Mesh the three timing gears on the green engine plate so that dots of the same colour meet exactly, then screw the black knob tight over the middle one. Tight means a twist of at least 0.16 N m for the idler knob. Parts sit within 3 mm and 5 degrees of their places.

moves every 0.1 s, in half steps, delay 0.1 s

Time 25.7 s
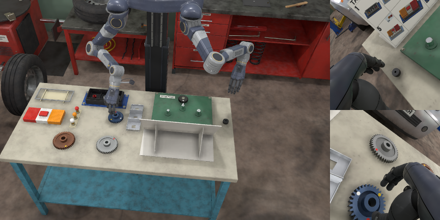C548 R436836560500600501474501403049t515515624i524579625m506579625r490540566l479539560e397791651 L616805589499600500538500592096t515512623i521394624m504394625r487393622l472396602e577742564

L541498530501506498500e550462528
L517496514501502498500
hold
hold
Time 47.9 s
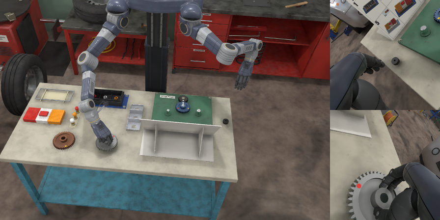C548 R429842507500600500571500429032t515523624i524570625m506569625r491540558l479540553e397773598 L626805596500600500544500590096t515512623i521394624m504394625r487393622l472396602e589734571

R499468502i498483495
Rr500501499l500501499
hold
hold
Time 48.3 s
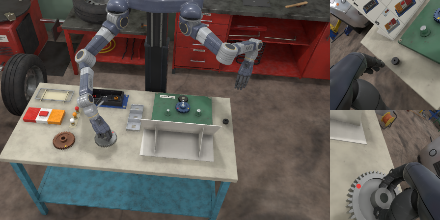C548 R429834507500600500571500429031t515523624i524570625m506569625r490541557l479541552e395771599 L626805597500600500544500590096t515512623i521394624m504394625r487393622l472396602e589734571

R504476508r500501499e491488501
R510456516500502500500e481484509
R527448536500504500500e471490525
R547454559500506500500e469500539
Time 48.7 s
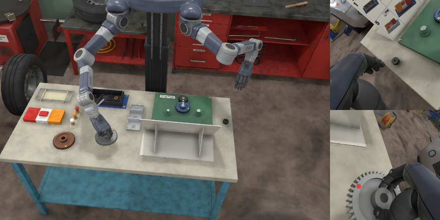C548 R430829509500600500570500429031t515523624i524570625m506569625r490542556l478542551e391769602 L626805596500600500544500590096t515512623i521394624m504394625r487393622l472396602e589734571

R562470576500510500500e475512547
R572488585500510500500e485520548
R578496587500510500500e495526542
R581496584500510500500e504530535
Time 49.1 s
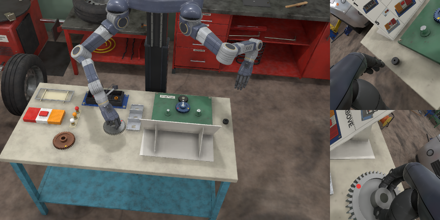C548 R444824526499600500565500424031t515523624i524570625m506569625r490542556l478542551e387773612 L626805597500600500544500590096t515512623i521394624m504394625r487393622l472396602e589734571

R584498581501512498500e515534526
R588498575501512498500
R593496571500510500500
R597496564500510500500
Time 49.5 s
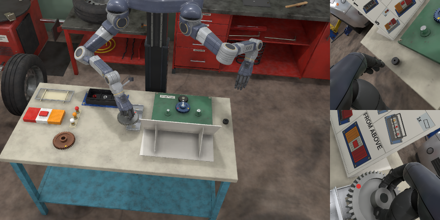C548 R460824541500600500559500419031t515523624i524570625m506569625r490542556l478542551e390780617 L626805596500600500544500590096t515512623i521394624m504394625r487393622l472396602e589734571

R600498556500512500500
R602498550500512500500
R605496547500510500500e571530468
R605496545501510498500e575522461
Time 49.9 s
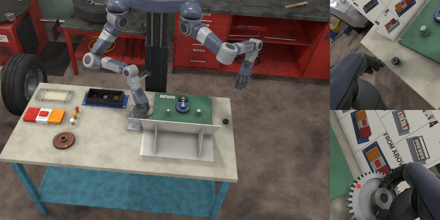C548 R482824553500600500552500415031t515523624i524570625m506569625r490542556l478542551e402789615 L626805597500600500544500590096t515512623i521394624m504394625r487393622l472396602e589734571

R606498543501510498500e582518459
R605502541500510500500e586512460
R593514537500510500500e578506466
R578528533498508499500e563504478
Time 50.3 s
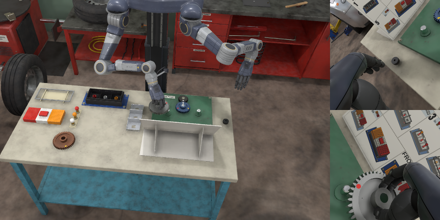C548 R506824562500600500545501411031t515523624i524570625m506569625r490542556l478542551e420793607 L626805596500600500544500590096t515512623i521394624m504394625r487393622l472396602e589734571

R547536523e538504493
R519532512
R503518505501500498500
R497504501
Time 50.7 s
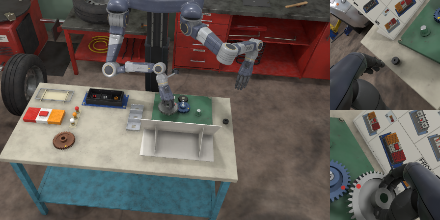C548 R517832567499600500542500409031t515523624i524570625m506569625r490542556l478542551e429794605 L626805596500600500544500590096t515512623i521394624m504394625r487393622l472396602e589734571

hold
hold
R499500502
R499504502
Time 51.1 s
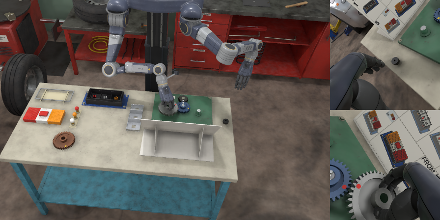C548 R517833567500600500542500409031t515523624i524570625m506569625r490542556l478542551e429794605 L626805596500600500544500590096t515512623i521394624m504394625r487393622l472396602e589734571

R499510504500502500500
R499516504
R499520502
R497522501
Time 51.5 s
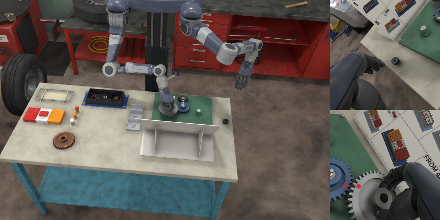C548 R517836567500600501541500409031t515523624i524570625m506569625r490542556l478542551e429795606 L626805597500600500544500590096t515512623i521394624m504394625r487393622l472396602e589734571

R499522502
R499522502
R499516504
R499510504
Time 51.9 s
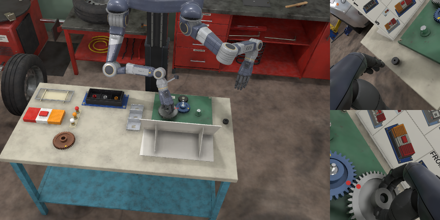C548 R517841567500600501541501409031t515523624i524569625m506569625r490542556l478542551e429796608 L626805597500600500544500590096t515512623i521394624m504394625r487393622l472396602e589734571

R499504502
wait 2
R499500502t502517496i498492498m500492498
Rt500499500i500499500m500499500
Rt500499500i500502500m500501500
Rt500498500i500503500m500503500
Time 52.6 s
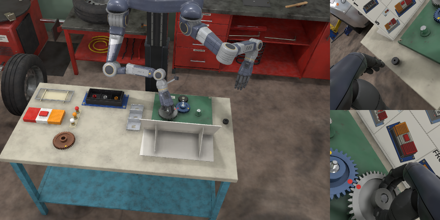C548 R517843567500600500541500409034t515521624i524570625m506570626r490542556l478542551e429796609 L626805597500600500544500590096t515512623i521394624m504394625r487393622l472396602e589734571

R497498503t500497500i500504500m500504500
R497494503t500493500i500508500m500508500r500499502l500499501
R497478501i500506500r500497503l501497503e500492487
R496456501t501496500r500499506l500498505e500490481
R488432498500504500500t501499500r500499504l500499503e498488479
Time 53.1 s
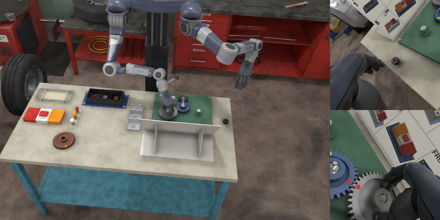C548 R517840567500600500541500409049t514514624i524578625m506578626r490540558l479539553e429795607 L626805597500600500544500590096t515512623i521394624m504394625r487393622l472396602e589734571

R475418494500510500500r500500503l500500502e496488480
R447428483500520500500t500501500r500500502l500501503
R416448474499532502500r500500502
R397466468499538502500r500500502
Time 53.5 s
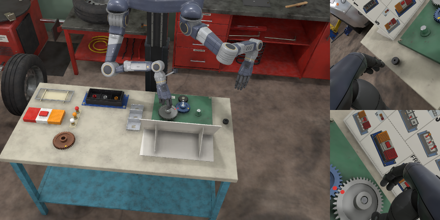C548 R512826565500600500533500406050t515514624i524579625m506579626r490540562l478539556e427794605 L626805596500600500544500590096t515512623i521394624m504394625r487393622l472396602e589734571

R389478466500542500500r500500502l501500501e464508535
R387484465500544500500r500500502e467506534
R386486462499544502500r500500502l500499501e473506532
R388486463501544503500l500499501e479504527
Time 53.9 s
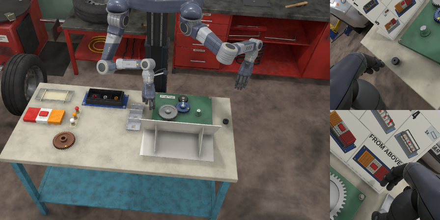C548 R486819556501600500499500400049t515515624i524579625m506579626r490540565l479540559e418796615 L626805597500600500544500590096t515512623i521394624m504394625r487393622l472396602e589734571

R387484465500544500500e481500519
R387484465500544500500e479498512
R385484464499544502500e482496505
R388484463499544502500e482492497
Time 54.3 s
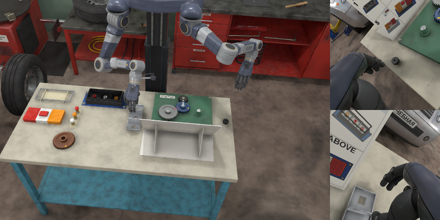C548 R465816548501600500470500404049t515515624i524579625m506579626r490540566l478539559e415797618 L626805597500600500544500590096t515512623i521394624m504394625r487393622l472396602e589734571

R390484464500544500500e482488490
R389484466500544500500e479486485
R389484466499544502500e479482481
R388482463499542502500e478478476
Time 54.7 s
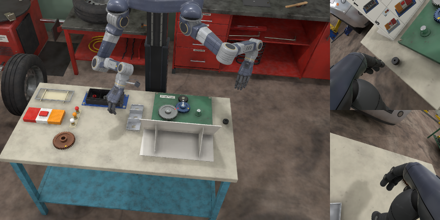C548 R440813540501600500441501419049t515515624i524579625m506579626r490540566l478539559e411794617 L626805596500600500544500590096t515512623i521394624m504394625r487393622l472396602e589734571

R388482463500542500500e479476473
R389484466500544500500e478474468
R389484466499544502500e477470466
R390482464499544502500e478466462
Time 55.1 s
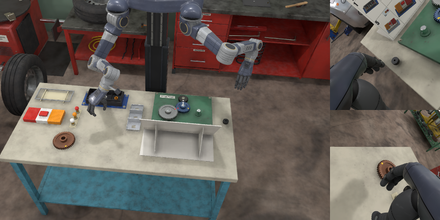C548 R413809530501600501416501446049t515515624i524579625m506579626r490540566l478539559e405788609 L626805597500600500544500590096t515512623i521394624m504394625r487393622l472396602e589734571

R390482464499542502500e481460459
R389484466499542502500e482456457
R389484466497544501500e485450453
R392484464498544499500e489444448
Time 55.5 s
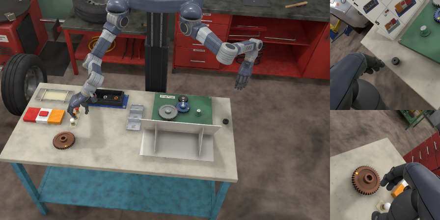C548 R392806523500600501404500473049t515515624i524579625m506579626r490540566l478539559e402781603 L626805596500600500544500590096t515512623i521394624m504394625r487393622l472396602e589734571

R394484465497542501500e493436443
R412486473499534502500
R439488481499524502500
R469494492
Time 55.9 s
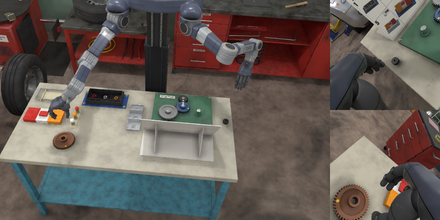C548 R370803515501600501400501503049t515515624i524579625m506579626r490540566l478539559e400768591 L626805596500600500544500590096t515512623i521394624m504394625r487393622l472396602e589734571

R490498499
hold
hold
hold
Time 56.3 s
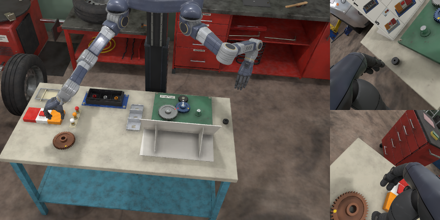C548 R366803513500600500400500508049t515515624i524579625m506579626r490540566l478539559e400765589 L626805597500600500544500590096t515512623i521394624m504394625r487393622l472396602e589734571

R499498502500502500500
R499502504 L499502502
R499514504e501514498 L499514502e497516497
R499532502e501532498 L499532502e497534497
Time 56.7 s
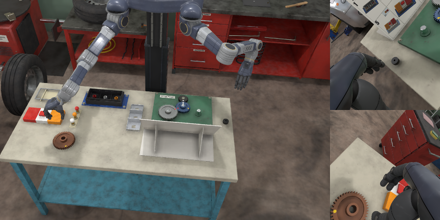C548 R366804513500600500400500509049t515515624i524579625m506579626r490540566l478539559e400766589 L626807597500600500544500590096t515512623i521394624m504394625r487393622l472396602e589736571

R499544502e501544498 L499544502e496546499
R499550502e503546499 L499550502e498550499
R501550503e503546499 L499550502e498548499
R501548503e503544499 L499548502e498546499
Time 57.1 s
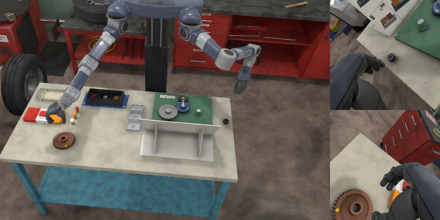C548 R366815513500600500400500509049t515515624i524579625m506579626r490540566l478539559e400776589 L626818596500600500544500590096t515512623i521394624m504394625r487393622l472396602e589746571

R499544502e503544499 L499544502e498544499
R499540504e501542498 L499540504e497542497
R499528502e499536497 L499528502e497534497
R499510502
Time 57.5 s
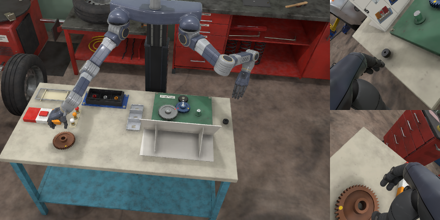C548 R366824513500600500400500509049t515515624i524579625m506579626r490540566l478539559e400785589 L626826597500600500544500590096t515512623i521394624m504394625r487393622l472396602e589755571

hold
L499498504
hold
hold
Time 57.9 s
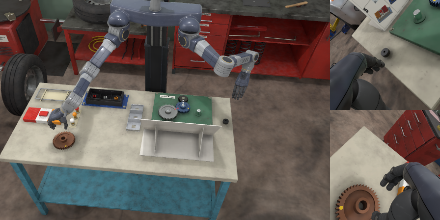C548 R366824513500600500400500509049t515515624i524579625m506579626r490540566l478539559e400786589 L626826597500600500544500590096t515512623i521394624m504394625r487393622l472396602e589755571

R499526502
R497550501
R497560501
R499554502
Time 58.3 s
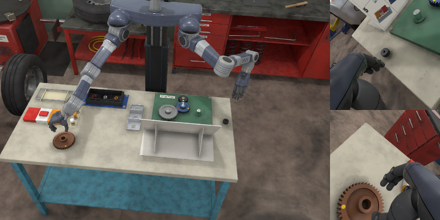C548 R366832513500600500400500509049t515515624i524579625m506579626r490540566l478539559e402788589 L626826597500600500544500590096t515512623i521394624m504394625r487393622l472396602e589755571

R499534502
hold
hold
hold
R499514504
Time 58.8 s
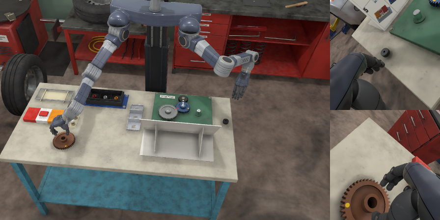C548 R366837513500600500400500509049t515515624i524579625m506579626r490540566l478539559e403789589 L626826597500600500544500590096t515512623i521394624m504394625r487393622l472396602e589755571

R499532504
R501546504
R501552503498500499500t500504500i500496500m500495500
R501540503t500505500i500495500
